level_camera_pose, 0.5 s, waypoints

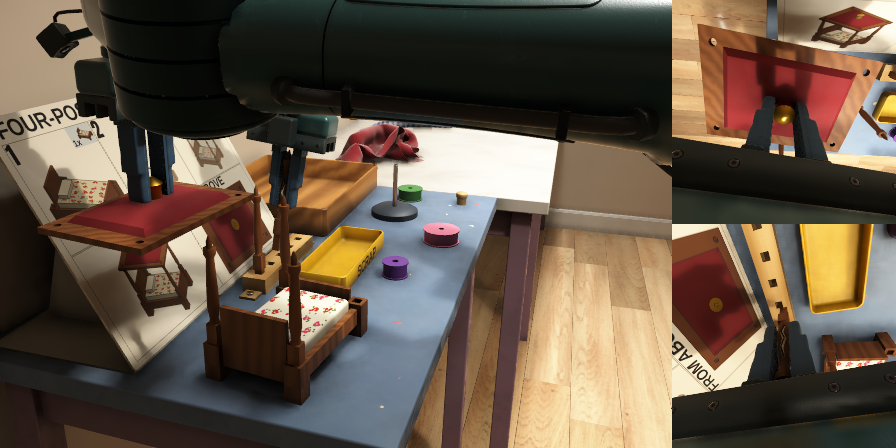R -72 273 857, -15 98 -9, 94 11 -34, 12. L -178 180 605, -1 100 0, 47 0 88, 21. Base. Camera 391, 0 34 94, 100 0 0
R482568464485598491594511466012 L456545401499600500547500588021 B500500500

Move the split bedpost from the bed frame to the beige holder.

R480570465485598492594512467000 L456545401499600500547500588009
